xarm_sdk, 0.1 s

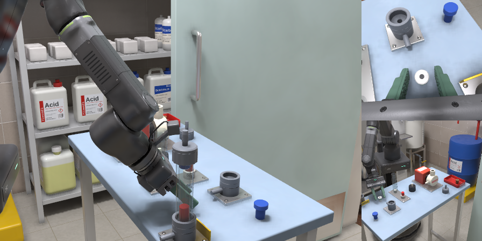R 589 -240 31, 68 3 -73, 5 -100 0, 42. Camera 419 -1001 470, 19 93 -32, 98 -19 1
arm.set_servo_cartesian([589.5, -239.6, 31.3, 179.7, -42.8, 3.3])
arm.set_gripper_position(327)

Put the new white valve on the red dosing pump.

arm.set_servo_cartesian([589.3, -239.7, 31.2, 179.7, -42.8, 3.3])
arm.set_gripper_position(18)
